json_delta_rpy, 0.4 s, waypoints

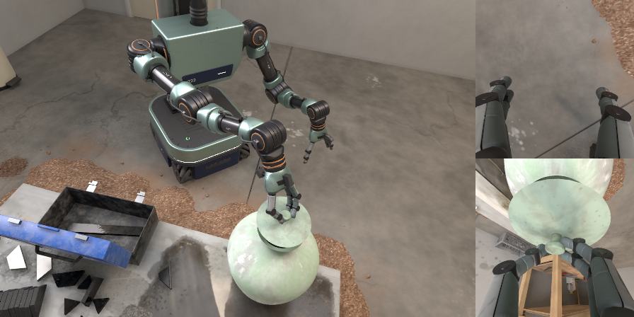R 805 -97 523, 53 5 -85, -19 98 -6, 19, tips 0 -20 145, 12 16 146, -12 15 146. L 498 379 248, 22 14 -96, 5 -99 -14, 126, tips 0 75 145, 12 -74 147, -12 -74 147. Camera 1087 -469 1226, -55 38 -74, 50 86 6

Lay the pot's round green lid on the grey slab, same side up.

{"right": {"position": {"x": -56.6, "y": -90.7, "z": 13.4}, "rotation": {"roll": 0.0, "pitch": -0.1, "yaw": -12.1}, "grip": 0.03, "thumb": {"thumb_x": 0.0, "thumb_y": 12.0, "thumb_z": -4.1}, "index": {"index_x": 0.0, "index_y": -9.5, "index_z": -3.6}, "middle": {"middle_x": 0.0, "middle_y": -8.3, "middle_z": -2.8}}, "left": {"position": {"x": 0.0, "y": 0.0, "z": 0.1}}}
